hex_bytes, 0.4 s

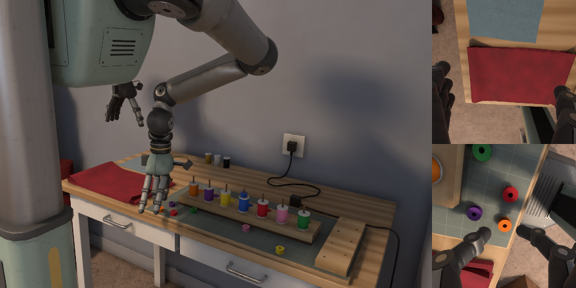R -148 452 946, 0 100 -3, -20 -3 -98, 31, tips 0 -26 145, 23 102 129, 0 23 147, -23 96 135. L -327 289 1271, 0 100 0, 85 0 -53, 126, tips 0 76 145, 23 -74 147, 0 -74 147, -23 -74 147. Base. Camera 501, 1 28 96, 100 -3 0

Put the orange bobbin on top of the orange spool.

7DE80392081C7F97E3D9F80085A80880080080080079E7FF8008217E6800800800800800800000800800800800800800800800800800800800800800800
